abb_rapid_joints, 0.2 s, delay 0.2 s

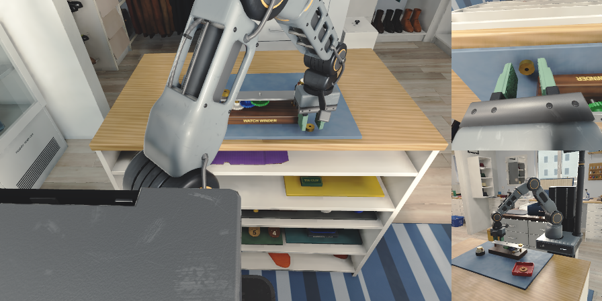R joints 41 28 105 0 47 -49, 400 -291 36, 0 1 -100, -15 99 1, 37. Torso joints 457. Base. Camera -208 -115 503, 73 7 -68, 5 -100 -5
MoveAbsJ [40.7,27.6,105.4,0.3,47.2,-49.4], vmax, fine, tool0;
g_MoveTo 36.6;
Set_torso [456.5];
Set_base [0.0,0.0,0.0];

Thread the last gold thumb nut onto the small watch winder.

MoveAbsJ [40.7,29.0,105.7,0.3,45.6,-49.4], vmax, fine, tool0;
g_MoveTo 13.6;
